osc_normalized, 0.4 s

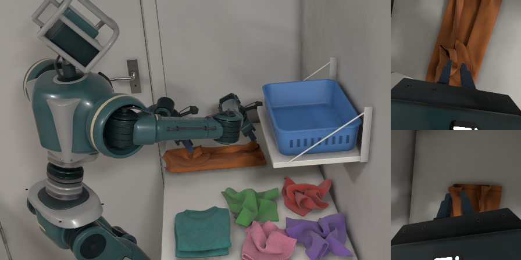R 646 -115 835, 52 5 -85, -28 -93 -23, 22. L 437 -6 833, 42 -4 -91, -53 -82 -21, 22. Base. Camera -594 -1406 1845, 53 70 -48, 77 -64 -8

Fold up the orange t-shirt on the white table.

[0.009, -0.029, 0.076, -0.179, 0.081, -0.174, 0.60, 0.120, 0.178, 0.057, -0.204, 0.159, -0.098, 0.60, 0.000, 0.000, 0.000]
